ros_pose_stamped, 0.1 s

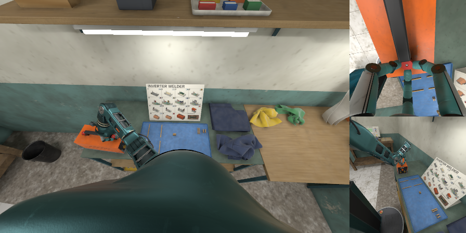R 312 442 147, 0 0 -100, 81 -58 0, 17, tips 0 -24 151, 17 10 151, -6 4 148. Base. Camera 98 13 844, 53 10 -84, 19 -98 0
pose: {position: {x: 0.3118, y: 0.4421, z: 0.1465}, orientation: {x: 0.890, y: 0.456, z: -0.002, w: 0.002}}
gripper: {position: 0.0170}
thumb: {thumb_x: 0.0000, thumb_y: -0.0238, thumb_z: 0.1513}
index: {index_x: 0.0168, index_y: 0.0097, index_z: 0.1509}
middle: {middle_x: -0.0062, middle_y: 0.0036, middle_z: 0.1477}
base: {forward: 0.0000, left: 0.0000, turn_left: 0.000}

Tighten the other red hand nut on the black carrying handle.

pose: {position: {x: 0.3075, y: 0.4436, z: 0.1474}, orientation: {x: 0.957, y: 0.291, z: -0.001, w: -0.003}}
gripper: {position: 0.0020}
thumb: {thumb_x: 0.0000, thumb_y: -0.0188, thumb_z: 0.1493}
index: {index_x: 0.0118, index_y: 0.0067, index_z: 0.1479}
middle: {middle_x: -0.0042, middle_y: 0.0026, middle_z: 0.1467}
